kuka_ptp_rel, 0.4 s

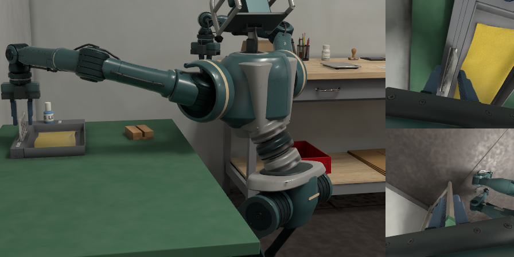R joints 131 52 -110 100 -64 98 124, 430 -261 998, 0 1 -100, -98 -20 0, 16. L joints 117 51 -123 52 -70 91 -42, 537 502 912, 0 1 -100, -62 -78 -1, 34. Torso joints 251. Base. Camera -939 1415 1285, 63 -74 -23, -76 -65 1

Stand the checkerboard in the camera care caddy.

L: PTP_REL {A1 0.38, A2 -0.16, A3 0.09, A4 -0.28, A5 -0.02, A6 0.53, A7 -0.11}
L: GRIP(34.4)
